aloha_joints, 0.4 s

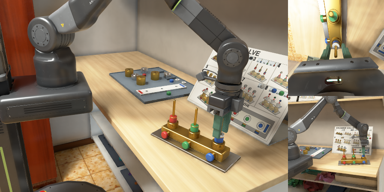R joints 39 60 67 0 52 25, 487 -437 892, 0 0 -100, 90 44 0, 37. Torso joints 539. Base. Camera 53 -951 1258, 33 86 -38, 94 -34 2
[0.689, 1.056, 1.168, -0.003, 0.916, 0.428, 0.33, 0.539, 0.000, 0.000, 0.000]

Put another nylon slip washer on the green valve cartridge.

[0.667, 0.942, 1.247, -0.003, 0.950, 0.451, 0.33, 0.539, 0.000, 0.000, 0.000]
